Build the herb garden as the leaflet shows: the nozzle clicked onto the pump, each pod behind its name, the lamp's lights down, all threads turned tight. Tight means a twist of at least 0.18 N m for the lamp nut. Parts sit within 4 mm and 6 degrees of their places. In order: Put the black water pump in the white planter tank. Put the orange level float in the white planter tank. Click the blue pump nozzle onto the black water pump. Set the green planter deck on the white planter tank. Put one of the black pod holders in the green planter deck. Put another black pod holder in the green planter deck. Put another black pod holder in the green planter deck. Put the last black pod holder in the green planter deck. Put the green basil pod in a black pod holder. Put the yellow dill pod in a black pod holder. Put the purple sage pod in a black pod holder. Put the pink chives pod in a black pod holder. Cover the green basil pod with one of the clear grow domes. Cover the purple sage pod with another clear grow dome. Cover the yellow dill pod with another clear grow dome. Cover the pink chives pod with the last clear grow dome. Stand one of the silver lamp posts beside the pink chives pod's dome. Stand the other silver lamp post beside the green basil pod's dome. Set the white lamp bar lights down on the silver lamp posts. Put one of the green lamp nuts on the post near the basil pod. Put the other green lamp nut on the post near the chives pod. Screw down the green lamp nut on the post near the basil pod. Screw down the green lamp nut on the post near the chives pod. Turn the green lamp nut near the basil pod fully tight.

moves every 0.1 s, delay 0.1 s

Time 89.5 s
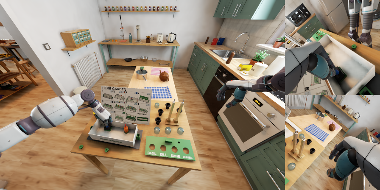C541 R619594344500600500493500600035t521530653i534585655m509586654e674544217 L435658351499600501409499542000t518452653i526438654m508446590e352594274

R486514497 L501482499500499500500
R477524494500501500500 L501468500500495500500
R470532490500502500500 L500462500500490500500t503496499i500501500
R465539488500503500500 L500469499500487499500t503495499i500502499m501500501
R464540488500503500500 L499476499500487499500t503496499
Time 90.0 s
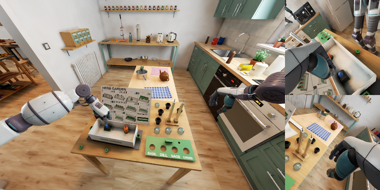C541 R608605340500600500495500600035t521530653i534585655m509586654e674545218 L435645350498600502406498533000t518452653i525437655m508446590e349589272

R462539489500503500500 L499480502500487499500t503499500i500498501m500500502
R462539490500504500500 L499482504499486500500
R461538489500504500500e495512528 L498481506499484500500m500500502
R461537488500503500500 L497479507500482499500m500500501
R459535488500503500500 L497479507500482499500t502497499
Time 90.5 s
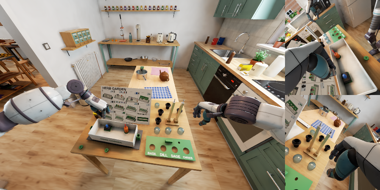C541 R587625334500600500502500600035t521530653i534585655m509586654e673551229 L434634352498600501400498506000t519453654i526437655m509446592e345582268

R458536487499504500500 L496482506500482499500
R458533488500503500500 L497481507501482500500t502497499i499500500
R458533488500503500500e485526538 L496481507500482500500t502496499
R457532487500503500500e481528540 L496481507500482499500i500501499m500500499e492480492
R457532487500502500500e478532539 L495481508501482499500t502495499i500502499m500500498
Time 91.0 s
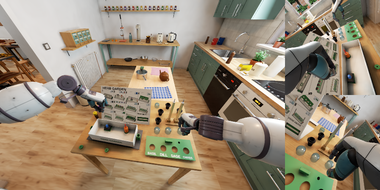C541 R565643328500600500508500600035t521530653i534585655m509586654e667564248 L433623356498600500404499473000t519452653i525436655m509446592e340573263

R461532488e478533532 L496482508501482500500t503495499i501503499m500500496
R467533490e479531526 L496483507500482500500m500500496
R481528495e485522515 L495481508500482500500t502496499m500500496
R493524497e492514505 L495482508501482500500i500503499
R499513499 L495482508501482500500
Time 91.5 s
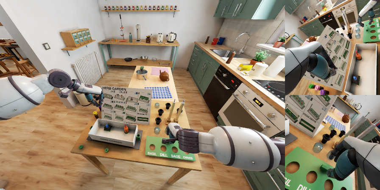C541 R549659323500600500510500600035t521530653i534585655m509586654e656579263 L430613360499600500418499442000t519451653i526436655m509446587e337565260

R500504499 L494481508500482500500t502497499m500500499
L493481508500482499500i501502500
R500501500 L492481509501482500500
L492479510501482500500
L491478511500482500500t502497499
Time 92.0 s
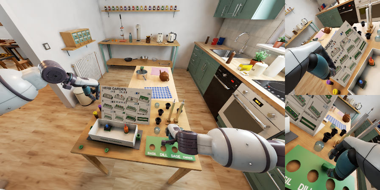C541 R549661323500600500509500600035t521530653i534585655m509586654e656581263 L426602364499600501442500418000t519451653i526435655m509446586e336560259

L490478512500483500500
L490481512500484501500
L491487510500488501500
L492494507500493500500
L495498504501497500500
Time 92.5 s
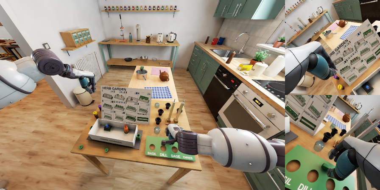C541 R549661323500600500509500600035t521530653i534585655m509586654e655581263 L421592370500600500467500406000t519451653i526436655m509446586e337561262

hold
L500501500500500501500
hold
hold
R500506500 L500500500
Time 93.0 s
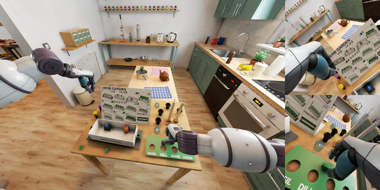C541 R549661323500600500509500600035t521530653i534585655m509586654e656581263 L420592371499600501468500405000t519451653i526436655m509446586e337561262

R500512499 Li500501499
R500516499 Lt502497499
R500517499
R501515500
R501512499
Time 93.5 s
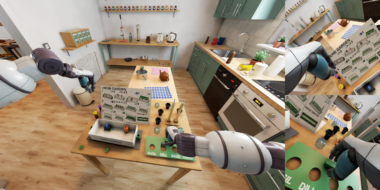C541 R549668322500600500509500600035t521530653i534585655m509586654e654584262 L421592371499600501468500405000t520451653i526435655m509446586e337561262

R500507499 Lt501498499
R500503500
Re499497503
hold
hold
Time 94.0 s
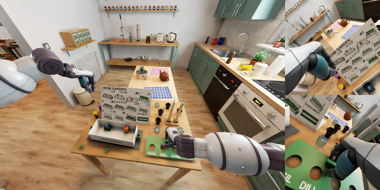C541 R549670322500600500509500600035t521530653i534585655m509586654e654585263 L421592371499600501468500405000t520451652i526435655m509446586e337561262

R500501499499500500500t500503500i500497500m500499501
R500500500t500506500i500493500m500496501
Rt500506500m500495500
R500500500t500505500i500493500m500494500
Rt500505500i500493500m500494500
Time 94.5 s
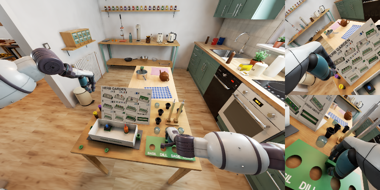C541 R549670322500600499509501600022t522536653i534578655m509581655e654585263 L421592371499600501468500405000t520451652i526435655m509446586e337561262

Rt500504500i500493500m500495500
Rt500505500i500493500m500494500
Rt500505500i500499499m500494500
Rt500500499m500494500
Ri499500499m500494499
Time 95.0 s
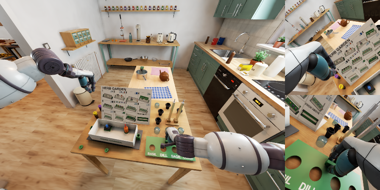C541 R549670322500600499510501600012t522540654i534573655m509572655e654585263 L421592371499600501468500405000t520451652i526435655m509446586e337561262

Rt500511497i499492498m500496497
Rt503529490i497485495m499490494
Rt505544481i496479491m499483490
Rt506546478i495477490m498480489
R500498500t506544478
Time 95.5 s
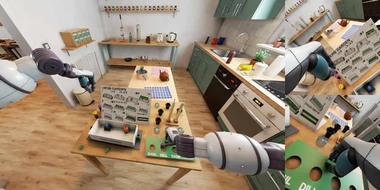C541 R549670322500600499509501600007t521543653i533570655m507571654e654585263 L421592371499600501468500405000t520451652i526435655m509446586e337561262

R500490500i496476490
R499479501t507544478i498475489m506482490
R496465502
R491455503500501500500e499484513
R479455508e489488527
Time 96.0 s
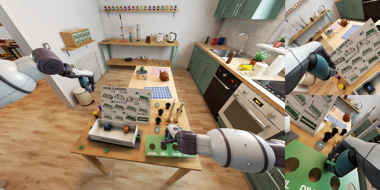C541 R547657323500600500510500599007t524542653i539568654m510571654e655580265 L420592371499600501468500405000t520451652i526435655m509446586e337561262

R467461512e478496538
R456471515500501500500e467503548
R451480517e459507551
R449486517499501499500e453510550
R448489516e450510546
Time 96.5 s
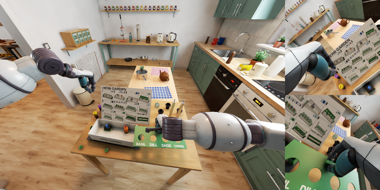C541 R525643331500600499512501599007t524542653i539568654m510571654e638581288 L421592371499600500468500405000t520451652i526435655m509446586e337561262

R447493515500501500500e449510542
R447495515e448510538
R447495514500502500500e447509534
R447496513e446508530
R446496512e446507527
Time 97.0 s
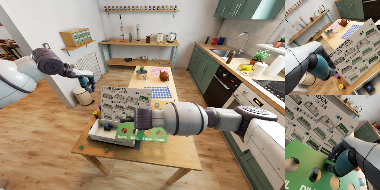C541 R497640339500600499514501599007t524542653i539568654m510571654e609587308 L421592371499600501468500405000t520451652i526435655m509446586e337561262

R446497511500501500500i490477489m497481491e446506524
R446495511e445504520
R446495510501501501500e446503517
R446497508501501501500e446503514
R448498506e447502511
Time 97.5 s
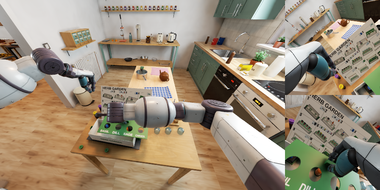C541 R468638344500600499516501599007t522542653i535569655m509571654e579589319 L421593371499600500468500405000t520451652i526435655m509446586e337561262

R455499505e455501507
R465504502e465503504
R480511500e481506500
R493514500e493507498
R501510501e500504498
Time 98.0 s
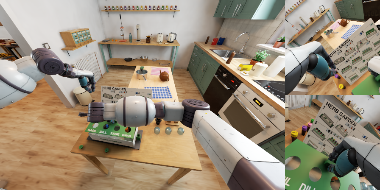C541 R453641345501600499516501599007t522542653i535569655m509571654e564590321 L421593371499600501468500405000t520451652i526435655m509446586e338561262

hold
hold
hold
hold
hold
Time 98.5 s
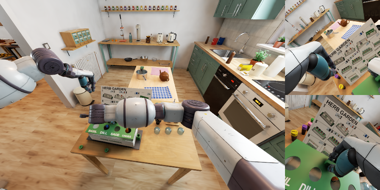C541 R453643346500600500516500599007t522542653i535569655m509571654e564591320 L421592371499600501468500405000t520451652i526435655m509446586e337561262

R500499500
R500498500499501500500
hold
R500499500500500500500
Ri494475488
hold
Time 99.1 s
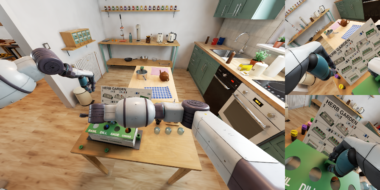C541 R453642346500600499517501599007t522542653i535569655m509571654e564591320 L421592371499600501468500405000t520451652i526435655m509446586e337561262

R501500500
R501501500500501500500 Li500502500
R501502500499502500500
R500502500499502499500
R500503500500502499500
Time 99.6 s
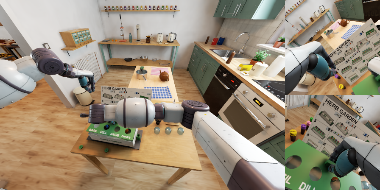C541 R453643346500600499519501598007t521543653i532570655m509570654e563592320 L421592371499600501468500405000t519451652i526435655m509446586e337561262

R500504500
R501504500
R501504500
R500505500
R500506500
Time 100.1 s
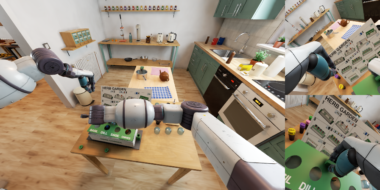C541 R453645346501600499520501598007t521543653i532570655m509570654e563593320 L421592371499600501468500405000t519452652i526436655m509446586e337561262

R500505500
R500505500
R500505500
R500505500
R500505500
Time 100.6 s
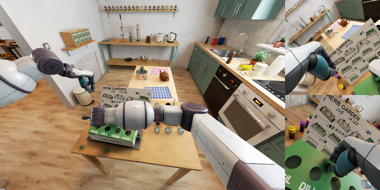C541 R453649346501600499520501598007t521543653i532570655m509570654e563594319 L421592371499600501468500405000t519452652i526436655m509446586e337561262

R500505500
R500506500
R501506500e500500500
R501505500e500499500
R500500500e500501499
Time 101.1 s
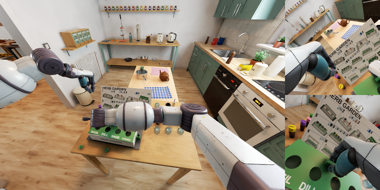C541 R453651346501600499520501598007t521543653i531570655m509570654e563595319 L421593371499600501468500405000t519452652i526436655m509446586e337561262

hold
hold
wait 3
Rt504532487i498481492m499487494
R501500500t501510497i500494498m500496498
Rt500499500i500501500m500501500
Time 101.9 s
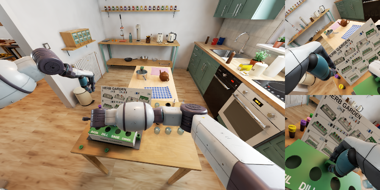C541 R453651346501600499520501598008t521542653i532570655m509570654e563596318 L421593371499600501468500405000t519452652i526436655m509446586e337561262

hold
Ri499501500m500501500
Rt500500499
Rt500498500i499503500m500503500
Rt500495500i500508500m500508500
Rt500492500i501510500m500510500
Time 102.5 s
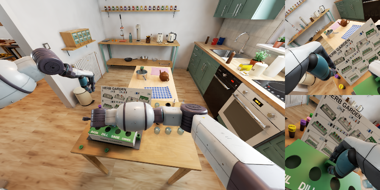C541 R453651346501600499520501598017t521538653i531576655m509576654e563596318 L421593371499600501468500405000t519452652i526436655m509446586e337561262

Rt500491500i502511500m500510500
Rt500491500i502510500m500510500
Rt500491500i501510500m500510500
Rt500491500i501510500m500510500
hold
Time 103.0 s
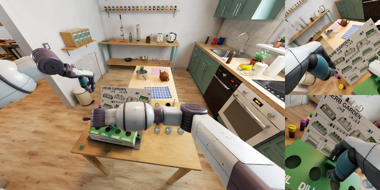C541 R453651346501600499520501598045t521525653i533591655m509591654e563596318 L421593371499600501468500405000t519452652i526436655m509446586e337561262

hold
hold
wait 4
R500498500
R500490500
R500482501
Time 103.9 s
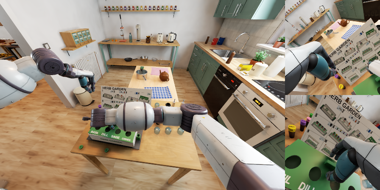C541 R453649346501600499520501598055t521520653i534596655m509596654e563595319 L421593371499600501468500405000t519452652i526436655m509446586e337561262

R503480500
R509482500
R523486501500498500500e523491502
R536490502500496500500e540490500
R547493502499493500500e553489495
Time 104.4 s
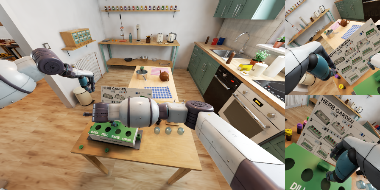C541 R460641346501600499518500598055t521520653i534596655m509596654e569592320 L421593371499600501468500405000t519452652i526436655m509446586e338561262

R553493503499491500500e561487490
R554493504500489500500e566485486
R554496504500487500500e567485481
R554497506500487500500e566483477
R554497508499487501500e564482472
